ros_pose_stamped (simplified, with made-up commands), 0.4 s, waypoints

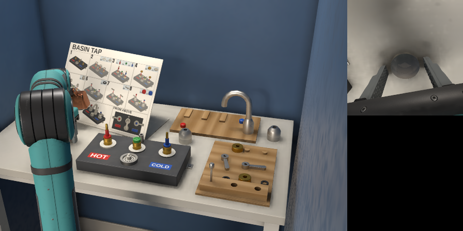R 627 331 15, 0 0 -100, -3 100 0, 68. Camera -547 -460 837, 84 27 -47, 31 -95 0
pose: {position: {x: 0.6266, y: 0.3314, z: 0.0148}, orientation: {x: -0.015, y: 1.000, z: 0.001, w: 0.001}}
gripper: {position: 0.0682}

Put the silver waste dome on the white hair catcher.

pose: {position: {x: 0.6264, y: 0.3317, z: 0.0130}, orientation: {x: -0.015, y: 1.000, z: 0.000, w: 0.001}}
gripper: {position: 0.0282}
